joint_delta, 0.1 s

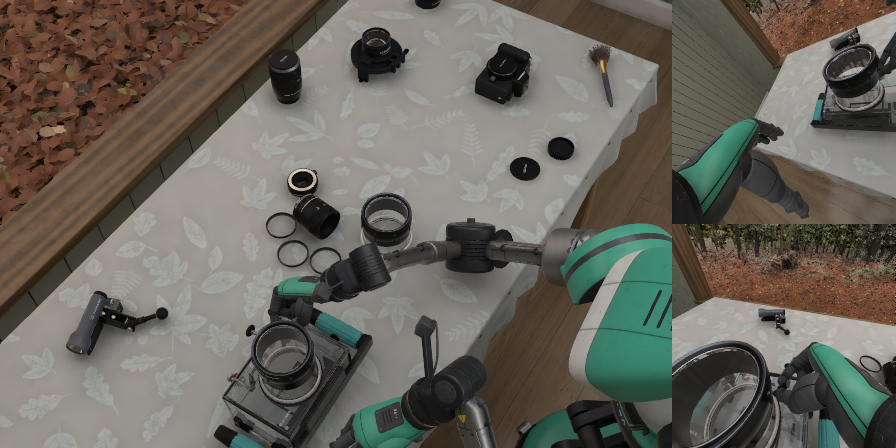R joints 73 38 -24 104 28 -94 83, 698 -252 138, 40 37 -84, 67 -74 0, 0, tips 10 39 124, 16 57 125, 6 45 62, -10 43 56, -22 42 51. L joints 110 15 -50 96 50 -115 58, 584 16 236, 0 0 -100, -100 0 0, 96, tips 15 12 123, 21 -106 124, 4 -106 125, -13 -107 122, -28 -104 102. Torso joints 72. Camera 674 493 1446, -7 -59 -81, -98 18 -5

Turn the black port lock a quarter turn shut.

R504503505505503489498500t501499500i500501500m500500500r500500500l500500500 L500500500501500499500500
